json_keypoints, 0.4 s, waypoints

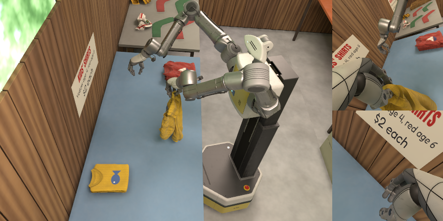R 658 -408 261, 0 -1 -100, 100 -9 0, 21, tips 16 32 134, 25 70 135, 6 70 135, -11 70 131. L 513 3 434, -1 0 -100, -40 92 0, 0, tips 19 -50 131, 27 -63 136, 7 -62 135, -11 -56 132. Base. Camera 877 1109 1590, -19 -64 -74, -97 23 4
{"right": {"points": [658.1, -407.3, 380.5, 637.5, -406.1, 260.5, 678.8, -409.9, 260.6], "thumb": [15.5, 32.1, 134.1], "index": [24.9, 69.7, 135.3], "middle": [6.5, 69.8, 135.3], "ring": [-11.4, 69.8, 131.1]}, "left": {"points": [513.5, 3.1, 553.7, 508.6, 12.2, 433.7, 516.5, -6.1, 433.7], "thumb": [18.8, -50.0, 130.5], "index": [27.0, -62.8, 135.6], "middle": [6.6, -61.5, 135.1], "ring": [-11.4, -55.6, 131.6]}, "base": [0.0, 0.0, 0.000]}

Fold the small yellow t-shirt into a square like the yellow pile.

{"right": {"points": [658.3, -393.8, 360.8, 635.4, -398.0, 240.8, 681.4, -389.2, 240.8], "thumb": [15.3, 29.7, 134.2], "index": [24.9, 71.6, 135.3], "middle": [6.5, 71.6, 135.4], "ring": [-11.4, 72.3, 131.2]}, "left": {"points": [528.1, 14.5, 582.6, 523.0, 23.9, 462.7, 531.0, 5.6, 462.6], "thumb": [22.8, -82.4, 110.3], "index": [20.2, -36.5, 122.2], "middle": [5.9, -48.1, 128.6], "ring": [-11.4, -55.3, 131.5]}, "base": [0.0, 0.2, 0.000]}
